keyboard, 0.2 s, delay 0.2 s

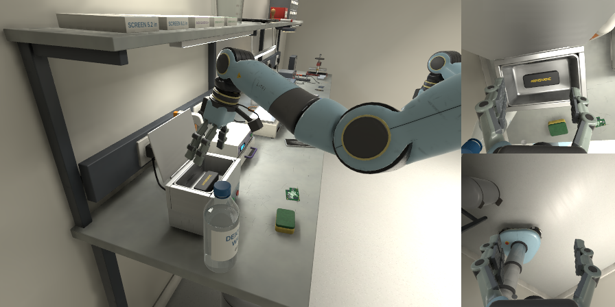R 666 339 851, 0 100 0, 91 0 42, 104. L -48 319 594, -27 96 4, 51 11 85, 96. Camera 1308, 2 47 88, 100 -4 0

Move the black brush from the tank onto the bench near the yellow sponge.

L> d2 f4 s1 i1 q3 l1 z6
